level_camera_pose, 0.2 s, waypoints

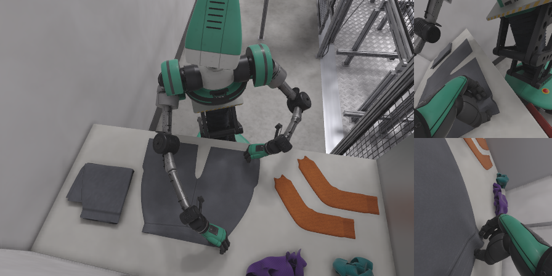R -39 1092 95, -4 91 -41, 98 -4 -18, 30, tips 14 22 125, 21 67 126, 4 66 125, -12 67 122, -28 69 109. L 158 1094 505, 0 100 1, 98 0 -19, 30, tips 15 -23 124, 20 -68 126, 4 -68 125, -12 -67 122, -28 -71 109. Base. Camera 1950, -7 87 49, 100 8 0
R490773274496591459598496482030t500500500i500500500m500500500r500500500l500500500 L540773376500600501598500481030t500500500i500500500m500500500r500500500l500500500 B500500500

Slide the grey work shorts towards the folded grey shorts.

R489774273496591460598497482017t501507499i500492499m500495500r500495500l500495500 L539774376501600501598500481022t500496500i500506500m500505500r500505500l500505500
